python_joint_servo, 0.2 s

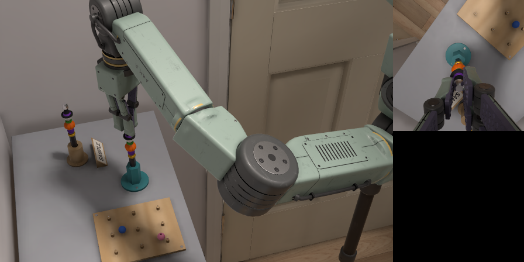R joints -8 106 72 88 74 108 160, 638 -319 172, 0 0 -100, 90 43 0, 11. Torso joints 572. Base. Camera 930 478 914, -36 -64 -68, -87 49 0
arm.servo_j([-0.144, 1.842, 1.254, 1.532, 1.299, 1.884, 2.798])
arm.gripper.move(0.011)
torso.move(0.572)
base.move(0.000, 0.000, 0.000)

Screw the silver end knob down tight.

arm.servo_j([-0.143, 1.838, 1.250, 1.531, 1.303, 1.887, 2.847])
arm.gripper.move(0.008)
